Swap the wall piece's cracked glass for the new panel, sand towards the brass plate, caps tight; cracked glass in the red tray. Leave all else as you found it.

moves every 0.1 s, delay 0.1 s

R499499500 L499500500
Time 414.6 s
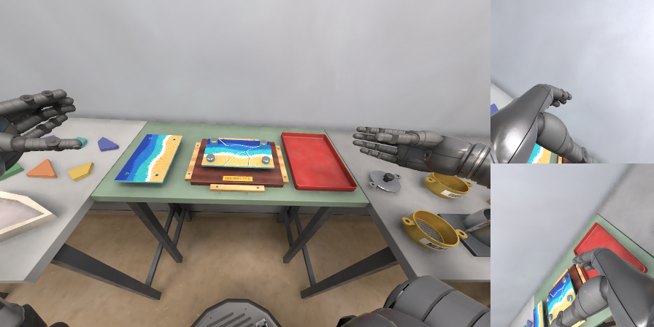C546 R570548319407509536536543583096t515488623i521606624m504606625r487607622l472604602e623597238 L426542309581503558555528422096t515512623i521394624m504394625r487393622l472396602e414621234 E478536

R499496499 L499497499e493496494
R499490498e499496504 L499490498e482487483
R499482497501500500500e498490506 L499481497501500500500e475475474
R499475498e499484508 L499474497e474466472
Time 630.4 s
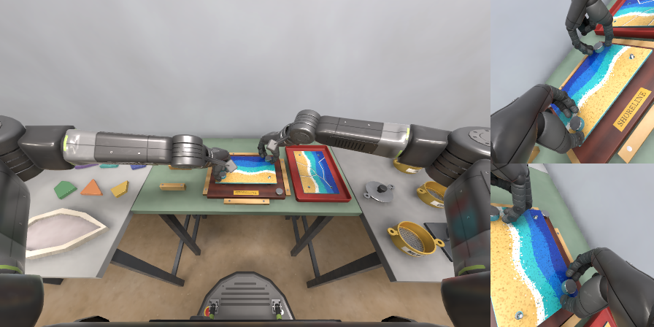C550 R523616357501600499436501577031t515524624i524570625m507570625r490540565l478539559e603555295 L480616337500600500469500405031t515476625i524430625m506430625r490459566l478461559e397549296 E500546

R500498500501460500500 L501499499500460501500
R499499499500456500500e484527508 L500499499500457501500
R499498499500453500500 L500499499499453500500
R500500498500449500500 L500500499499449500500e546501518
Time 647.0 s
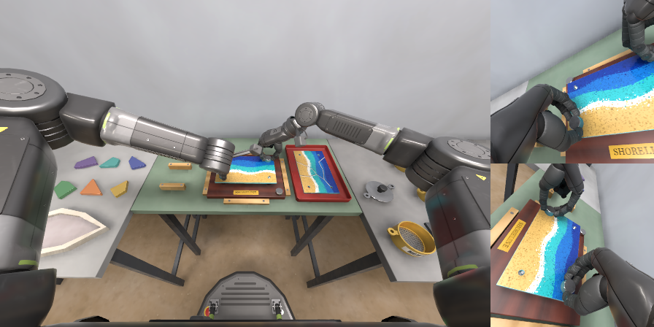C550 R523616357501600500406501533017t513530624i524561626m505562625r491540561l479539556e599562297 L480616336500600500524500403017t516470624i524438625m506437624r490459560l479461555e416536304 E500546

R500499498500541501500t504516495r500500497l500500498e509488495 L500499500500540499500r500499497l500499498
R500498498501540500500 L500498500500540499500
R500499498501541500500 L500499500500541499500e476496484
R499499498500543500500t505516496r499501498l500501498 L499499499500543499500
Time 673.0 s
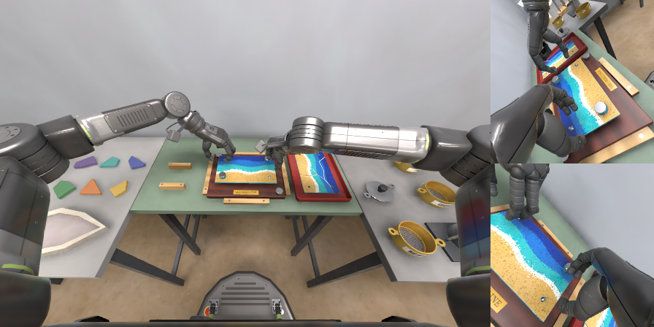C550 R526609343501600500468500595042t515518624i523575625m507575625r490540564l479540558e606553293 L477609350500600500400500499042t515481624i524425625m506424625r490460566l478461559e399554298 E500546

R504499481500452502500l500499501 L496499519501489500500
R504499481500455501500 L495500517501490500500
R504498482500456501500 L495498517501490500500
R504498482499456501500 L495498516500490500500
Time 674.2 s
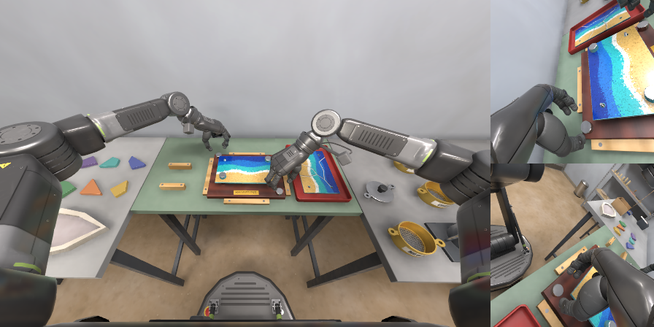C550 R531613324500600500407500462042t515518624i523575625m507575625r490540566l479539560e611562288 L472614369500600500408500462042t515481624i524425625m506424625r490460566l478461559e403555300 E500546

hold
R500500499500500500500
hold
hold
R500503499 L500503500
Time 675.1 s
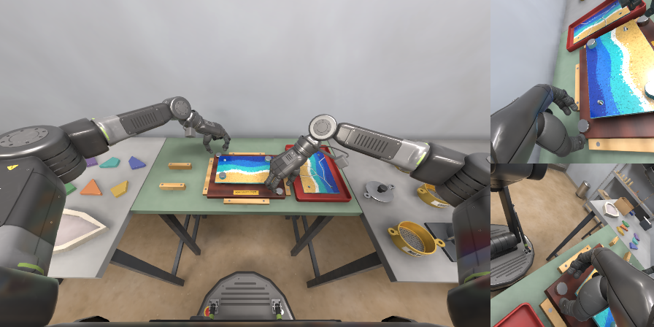C550 R531618324500600500408500462042t515518624i523575625m507575625r490540566l479539560e611564288 L472618369500600500408500462042t515481624i524425625m506424625r490460566l478461559e404557301 E500546

R500515498e498504501 L500514499e502505501
R500510499 L500510499
R500506499 L500506499
hold
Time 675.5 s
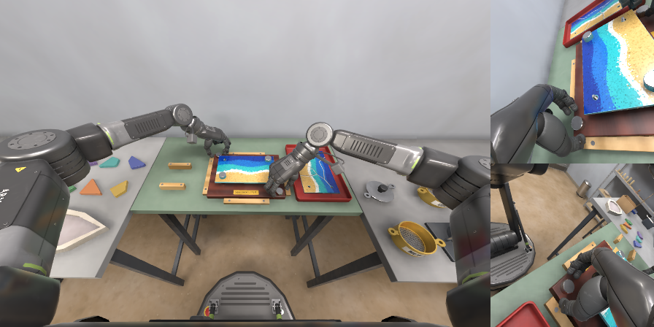C550 R531623324500600500408500462042t515518624i523575625m507575625r490540566l479539560e610566288 L472623369500600500408500462042t515481624i524425625m506424625r490460566l478461559e404560301 E500546

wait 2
Rt500502500i500498500m500498500 Lt500498500i500502500m500502500
Rt500504500i500496500m500496500 Lt500495500i500504500m500504500
Rt500504500 Li500504500m500504500
Rt500504500i500496500m500496500 Lt500496500i500504500m500504500
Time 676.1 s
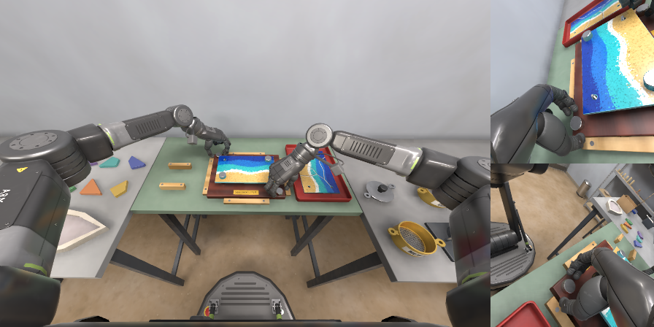C550 R531624324500600500408500462037t515520624i523573625m507573625r490540566l479539560e610566288 L472624369500600500408500462036t515478624i524428625m506427625r490460566l478461559e405560301 E500546

Rt500503500i500496500m500496500 Lt500497500i500504500m500504500
Rt500503500i500496500m500496500 Lt500497500i500504500m500504500
Rt500503500i500496500m500496500 Lt499497500i500504500m500504500
Rt500503500i500496500m500496500 Lt499497500i500504500m500504500
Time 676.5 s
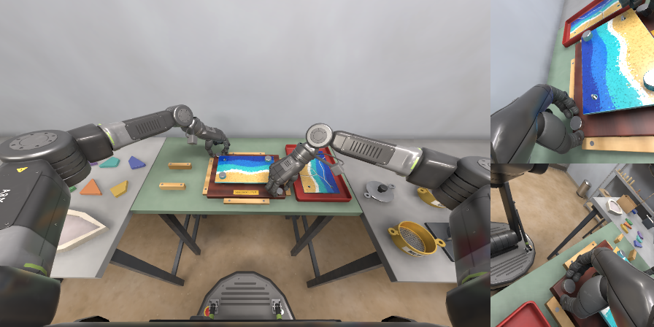C550 R531624324500600500408500462029t515524624i523568625m507568625r490540566l479539560e610566288 L472624369500600500408500462028t516475624i524432625m506432625r490460566l478461559e405560301 E500546

Rt500503500i500496500m500496500 Lt500496500i500504500m500504500
Rt500504500i500496500m500496500 Lt500496500i500504500m500504500
Ri500496500m500496500 Lt500496500i500505500m500504500
Rt500504500i500496500m500496500 Lt500501500i499500500m500504500
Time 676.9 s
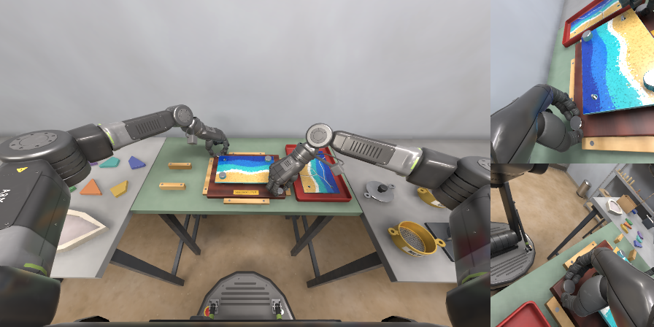C550 R531624324500600500408500462021t515528624i523564625m507564625r490540566l479539560e610566288 L472624369500600500408500462021t515472624i524436625m506436625r490460566l478461559e405560301 E500546

Rt500502500i500499500m500499500 Lt500499500i499501500m501500500
Rt500509498i500497499m499497499r500500498l500501499 Lt501492498i499504499m500502499r500500499l501500499
Rt501515496i499495498m499494497r500500497l501500497 Lt502485496i499507498m500504498r500500497l501500497
Rt501517495i499493498m499493497 Lt501486496
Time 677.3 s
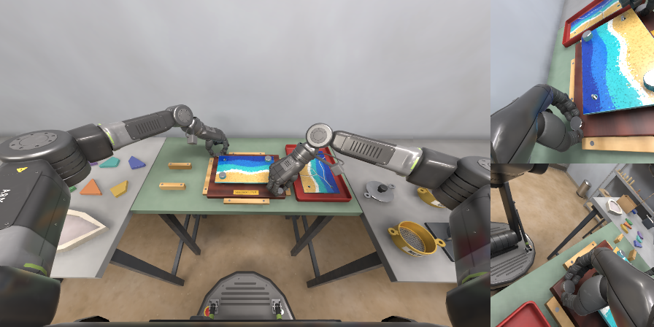C550 R531624324500600500408500462019t515529624i524562625m506563625r490540565l479539559e610566288 L472624369500600500408500462019t515471624i524437626m506437625r490460565l479461559e405560301 E500546

R499498499t502517495i499491498m500491497r500500497l501501497 L500498499i499507498m500505498r500500497
R499489499t501516495m500491497r500500497l501500497 L500489499t501488497r500500497l501500497
R499479499 L500479499m500506498
R500470500i498492497r500500497l500500498 L500469498500498500500r500500497
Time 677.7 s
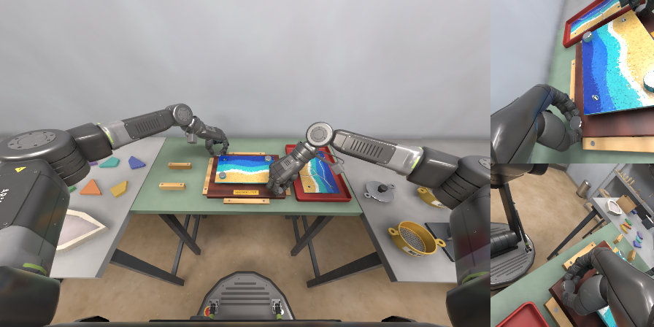C550 R531622324500600500408500462017t515530624i524561626m506562625r491540561l479539555e610566288 L472621369500600500408500462018t515470624i524437626m506437625r490460561l479461555e404560301 E500546

R499469500 L501469497500494500500r500499497l500500498
R498477502r499500497l500500498 L502477496500483500500e492475495
R496489504 L503490494500472500500e492471494
R495497506r499501498l500501498 L504497492500467500500r500499498l500499499
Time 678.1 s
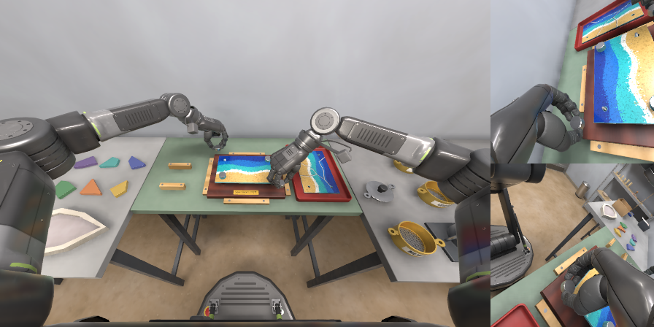C550 R530612325500600500408500462017t515530624i524561625m506562625r490540558l479539553e611562288 L473612369500600500414500449018t515470624i524437626m507438625r490459558l479461553e402553300 E500546

R495499506500501500500 L505498492500466500500t502486496l500499499
R496499505 L505499492500466500500t502484495i499508497m499507497l500499499e504481500
R495499505 L506499491500464500500t502483495i499509497m499508497r499499499l500499499e506496503
R494499506r500502499l500501499 L506499491500459500500e509504506
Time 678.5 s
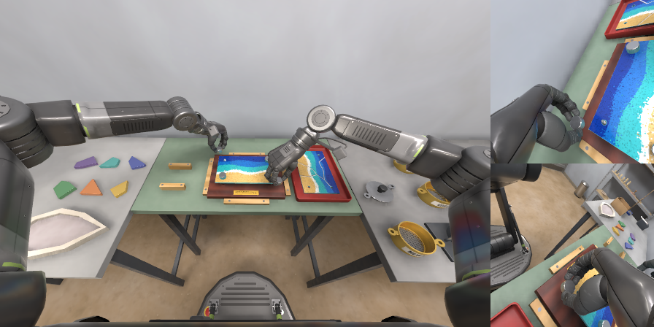C550 R529612327500600500407500462017t515530624i524561625m506562625r490541557l479541552e608562290 L474612366499600500446499416018t515470624i524437625m506438625r490458557l479460552e401542298 E500546

R493498508 L507497491501455499500l500499499e517502510
R493499509500501500500 L507498490501449500500r500499499e529498515
R493498510 L509498489501444500500e541497519
R493499509501501500500e491495507 L509498489500442500500e549499521
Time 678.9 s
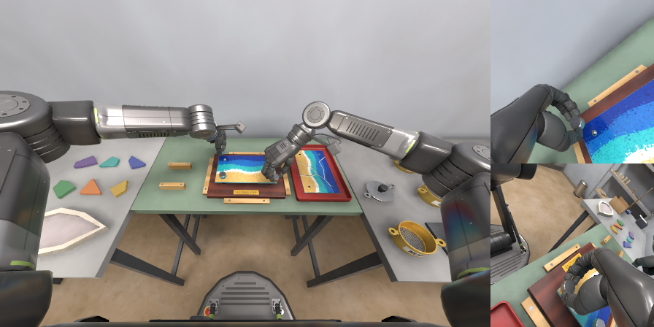C550 R526612331500600500407499463017t515530624i523561625m506562625r490542556l478541551e606562293 L477612362500600500505500400017t515470624i525438625m506438625r490457556l478459551e407543302 E500546

R493500509e491497507 L508500488500442500500e552504519
R493498508501501500500 L507499490500450501500e547506514
R494500506 L505500490499461501500e538508510
R496501503 L503501493499476500500e525506506
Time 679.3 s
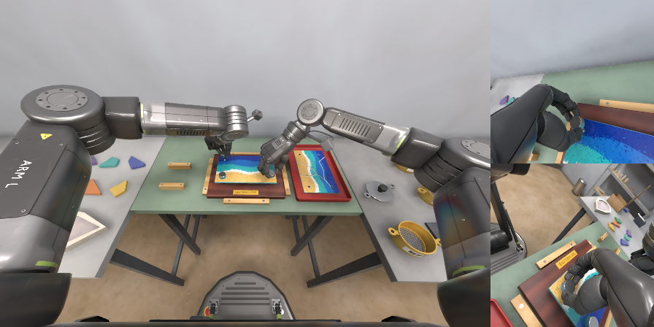C550 R523612335500600500407500464017t515530624i523561625m506562625r490542556l478541551e602561295 L480612359500600501569501428017t515470624i525438625m506438625r490457556l478458551e425543308 E500546

R498503501 L501503496500488500500
R499503499 L499504498t502488497i498506498m500505498
R499503499 L499503499
hold
